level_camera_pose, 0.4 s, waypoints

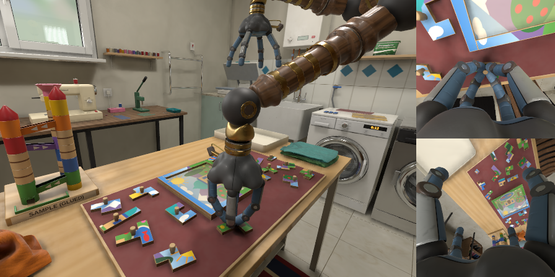R 184 -52 905, 0 100 0, -54 0 -84, 195, tips 0 -110 179, 109 0 179, 0 109 179, -109 0 179. L 72 345 429, 0 100 0, 23 0 97, 9, tips 0 14 179, 14 0 179, 0 -15 179, -14 0 179. Camera 388, 1 30 95, 100 -3 0
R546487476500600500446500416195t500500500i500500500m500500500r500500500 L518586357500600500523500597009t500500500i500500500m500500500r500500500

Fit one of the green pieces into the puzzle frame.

L518579358500600500526500596000t500490494i485500491m500515491r515500491
